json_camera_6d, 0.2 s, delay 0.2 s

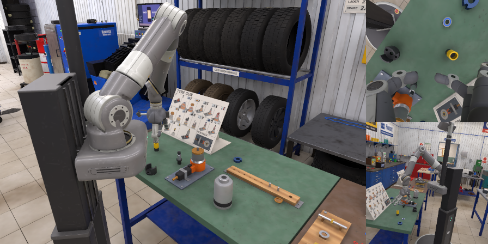R -131 86 1375, 2 92 40, 9 -40 91, 33, tips 0 -30 158, 30 120 161, 0 26 159, -30 121 160. Base. Camera 752, -2 -91 -40
{"arm": {"position": [-0.131, 0.086, 1.375], "rotation": [-0.996, -0.022, 0.089, 0.090, -0.399, 0.913], "gripper": 0.033, "thumb": [0.000, -0.030, 0.158], "index": [0.030, 0.120, 0.161], "middle": [0.000, 0.026, 0.159], "ring": [-0.030, 0.121, 0.160]}, "base": [0.000, 0.000, 0.000]}

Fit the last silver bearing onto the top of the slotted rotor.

{"arm": {"position": [-0.208, 0.099, 1.428], "rotation": [-0.993, -0.029, 0.112, 0.114, -0.405, 0.907], "gripper": 0.035, "thumb": [0.000, -0.030, 0.158], "index": [0.030, 0.124, 0.157], "middle": [0.000, 0.028, 0.160], "ring": [-0.030, 0.125, 0.156]}, "base": [0.000, 0.000, 0.000]}
